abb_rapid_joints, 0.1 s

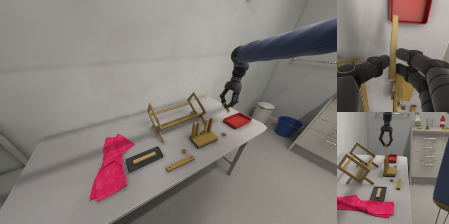R joints 122 16 -137 69 -63 45 -84, 961 -188 197, -2 7 -100, -72 -69 -4, 7, tips 0 -16 176, 15 14 178, -15 13 178. Torso joints 509. Base. Camera 143 21 597, 81 23 -54, 27 -96 0
MoveAbsJ [122.4,16.2,-136.8,68.8,-63.5,45.1,-83.5], vmax, fine, tool0;
g_MoveTo 6.6;
Set_thumb [0.0,-15.6,176.3];
Set_index [15.2,14.2,178.3];
Set_middle [-15.2,12.9,178.5];
Set_torso [509.4];
Set_base [0.0,0.0,0.0];

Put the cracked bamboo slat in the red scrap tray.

MoveAbsJ [120.5,18.5,-132.9,71.0,-68.2,26.7,-86.0], vmax, fine, tool0;
g_MoveTo 0.0;
Set_thumb [0.0,-2.0,171.1];
Set_index [15.2,4.0,174.3];
Set_middle [-15.2,1.4,173.9];
Set_torso [510.4];
